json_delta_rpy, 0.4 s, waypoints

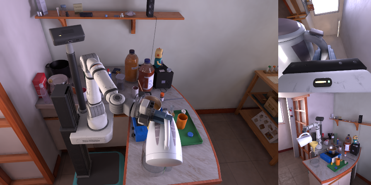R 447 -467 1504, 92 -39 -7, 5 -6 100, 21. Base. Camera 275 -935 2037, 8 77 -63, 100 -7 4

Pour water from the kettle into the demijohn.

{"arm": {"position": {"x": -0.3, "y": 3.6, "z": 3.7}, "rotation": {"roll": -1.6, "pitch": 0.2, "yaw": -0.5}, "grip": 0.00}, "base": {"forward": -0.1, "left": 0.0, "turn_left": 0.0}}
